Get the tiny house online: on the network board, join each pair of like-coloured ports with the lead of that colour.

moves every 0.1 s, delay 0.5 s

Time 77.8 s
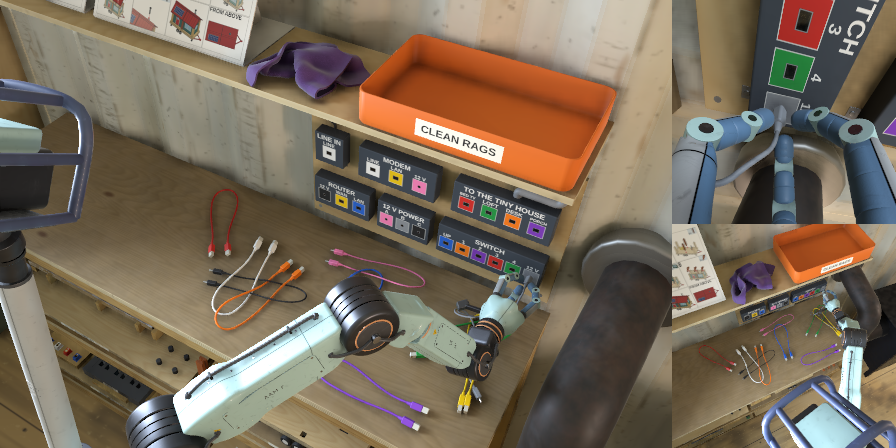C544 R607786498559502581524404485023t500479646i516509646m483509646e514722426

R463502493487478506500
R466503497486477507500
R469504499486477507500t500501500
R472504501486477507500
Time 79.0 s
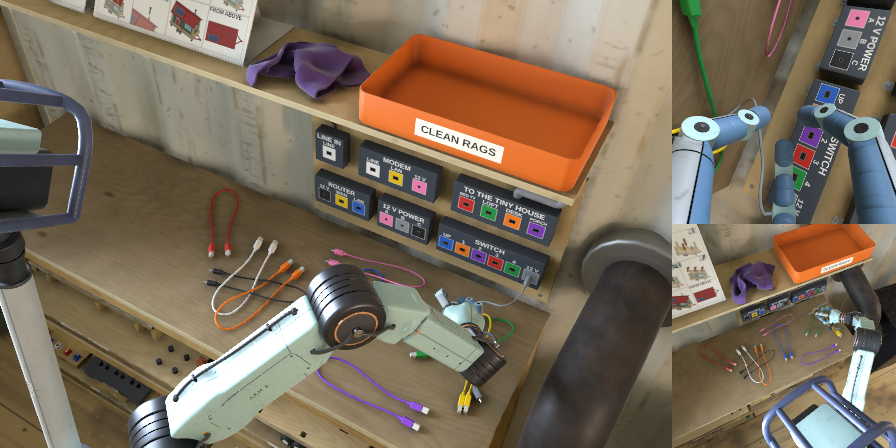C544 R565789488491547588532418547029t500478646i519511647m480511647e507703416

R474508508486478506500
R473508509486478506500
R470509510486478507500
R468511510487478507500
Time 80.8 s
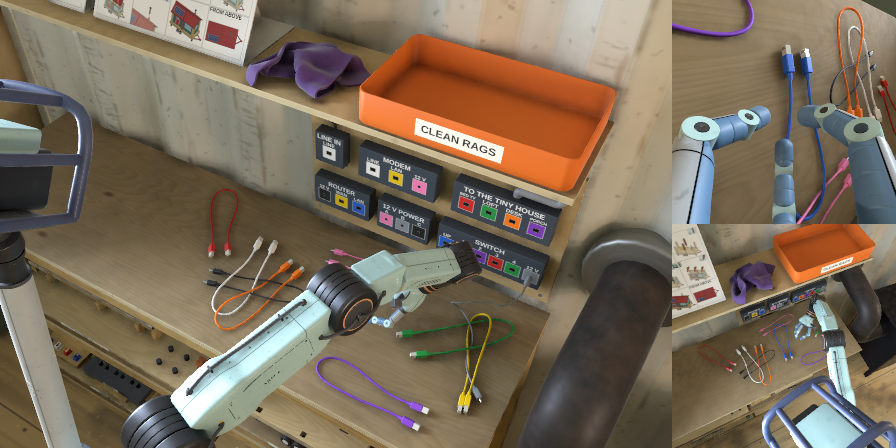C544 R522806497424565501474467591029t500478646i519511647m480511647e506735445

B501471500
B501467500
B501466500
B501465500
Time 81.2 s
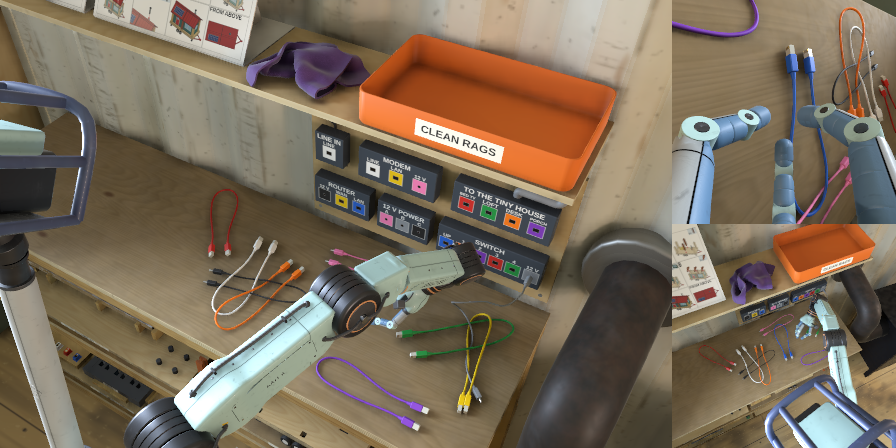C544 R524805495424565502474467591029t500478646i519511647m480511647e509735444

B502465500
B502466500
B501468500
B501472499
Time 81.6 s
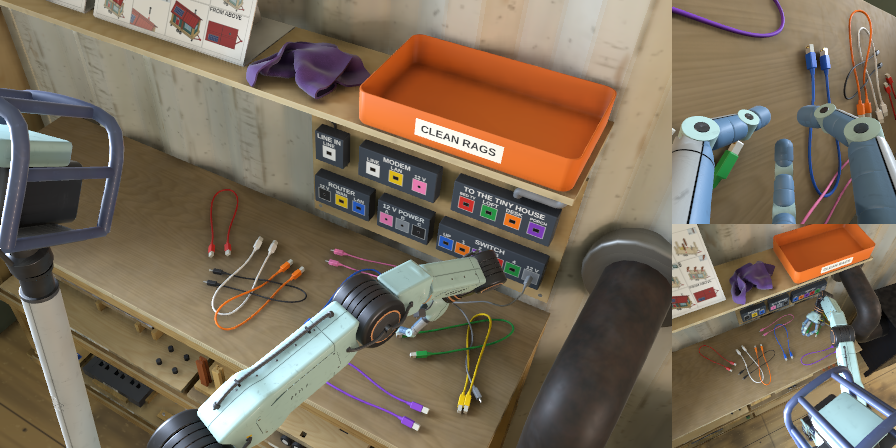C544 R535805489424565502474467591029t500478646i519511647m480511647e519735438

B501475499
B501480500
B500485500
B500491500
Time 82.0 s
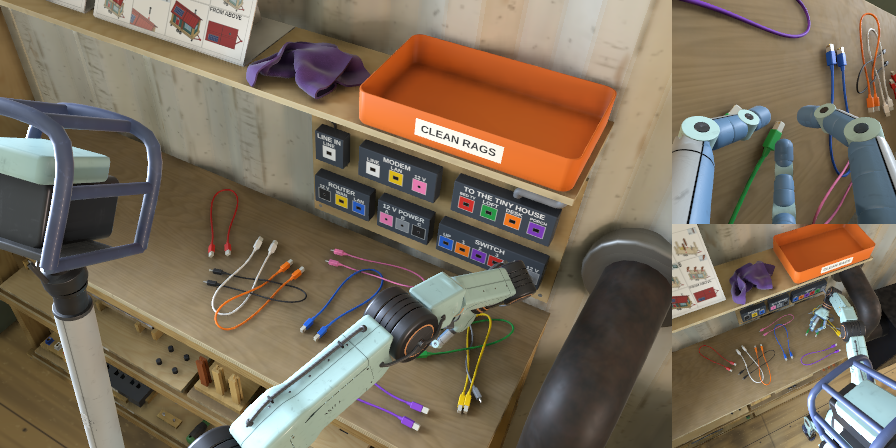C544 R549805482424565502474467591029t500478646i519511647m480511647e533735430

hold
hold
hold
hold
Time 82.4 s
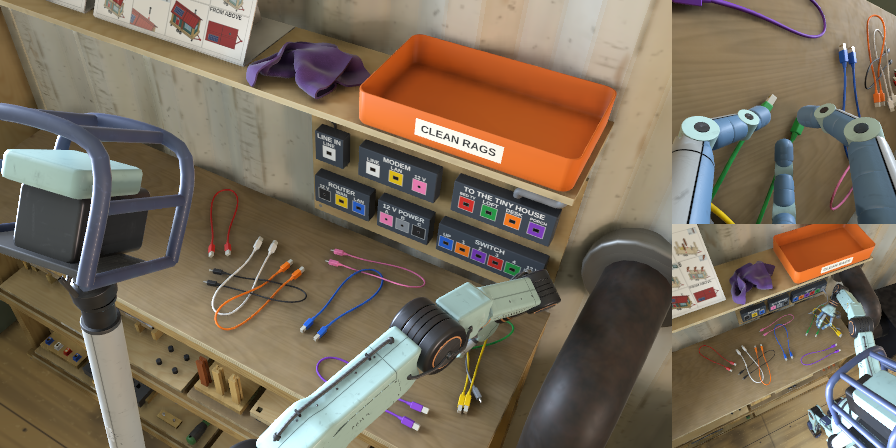C544 R559806476424565502474467591029t500478646i519511647m480511647e543735425

hold
R497505502500496500500t500499500i501501500
R493509504500491501500
R492511505500489501500
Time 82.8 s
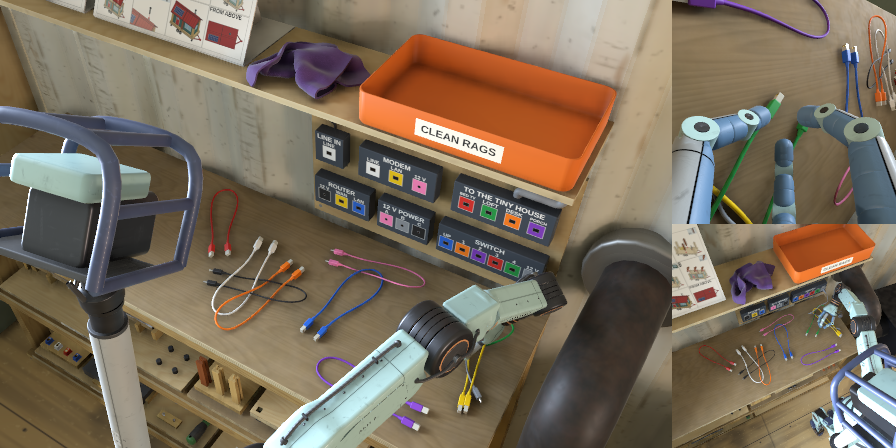C544 R561805475424565502474467591029t500478646i519511647m480511647e545735424

R492511504500490501500
R490512501500494500500
R489513499
R491512498500500500500
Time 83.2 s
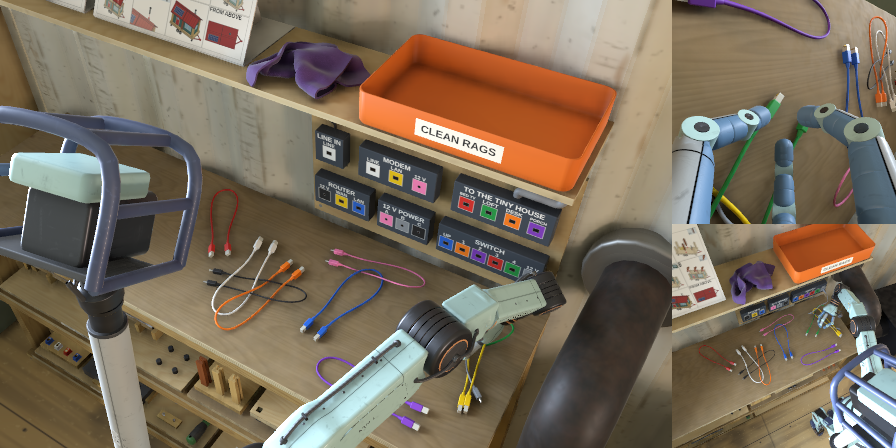C544 R561806475424565500472467590029t500478647i519511647m480511647e545736425

R495511499
R497509500
R497508500
R498505500
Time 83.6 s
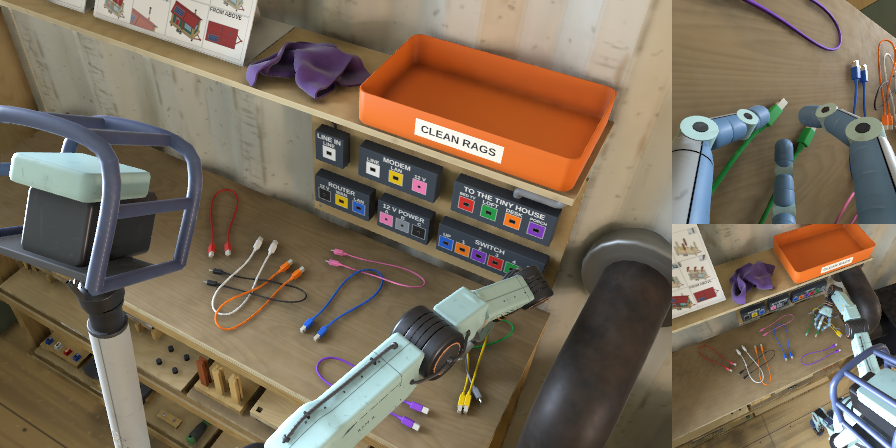C544 R557811477424564490460467586030t500477647i520512647m480511647e543744428

hold
R500501500m499500500
hold
hold
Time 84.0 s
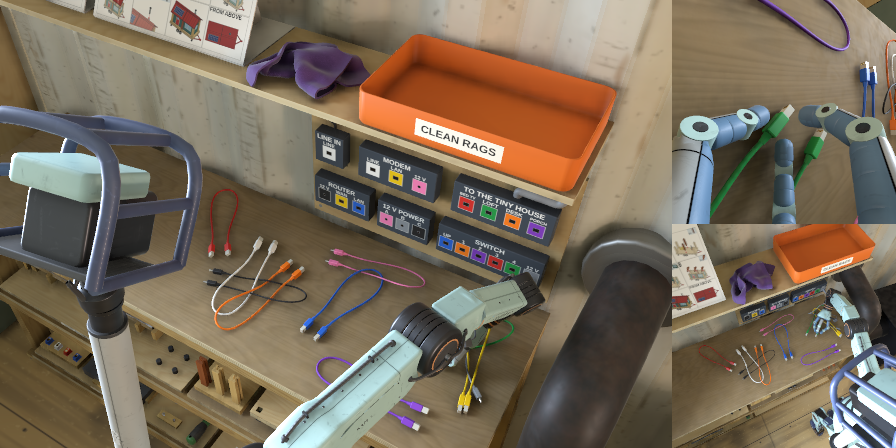C544 R554816476424564489460467586030t500477647i520512647m480511647e542743429

Rm498500501
Rt500512500i489494500m509494501
R498501500
Rt500509500i492495499m507495500
R499501500t500503498i494496497m506496497
R500502500t500506496i492495494m509494493
Rt500509494i490494493m512492491
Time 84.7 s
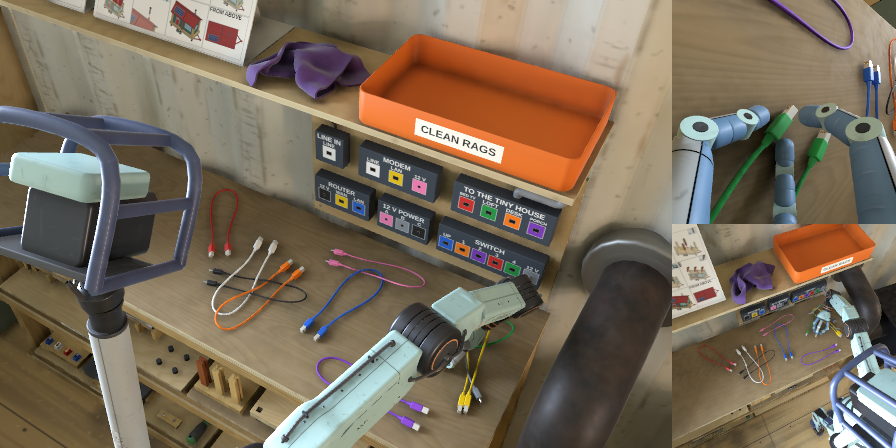C544 R554817476424564490460467586029t500477647i520512647m482512646e542743429

R500501500t500509496m511492493
Rt500506497i496498498m509493495
R500500500t500506497i496498498m510492494
R500497500t500507497i495497498m511491493
